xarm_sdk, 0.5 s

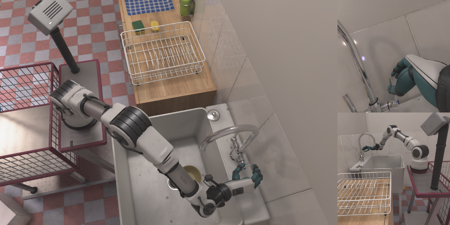R 932 -534 437, 62 67 -41, 78 -48 40, 29, tips 15 26 124, 21 70 125, 4 71 125, -13 68 122. Camera 567 -695 1327, 11 46 -88, 98 -21 1
arm.set_servo_cartesian([931.7, -533.8, 437.3, 135.5, -55.3, 97.7])
arm.set_gripper_position(257)
arm.move_thumb(15.3, 26.4, 123.6)
arm.move_index(20.9, 69.9, 125.1)
arm.move_middle(4.1, 70.9, 124.8)
arm.move_ring(-12.7, 68.2, 121.5)

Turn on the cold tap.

arm.set_servo_cartesian([943.4, -521.1, 431.1, 135.5, -55.2, 97.7])
arm.set_gripper_position(133)
arm.move_thumb(15.7, 32.8, 122.8)
arm.move_index(21.1, 64.8, 124.6)
arm.move_middle(3.8, 66.9, 124.8)
arm.move_ring(-12.7, 67.8, 121.5)
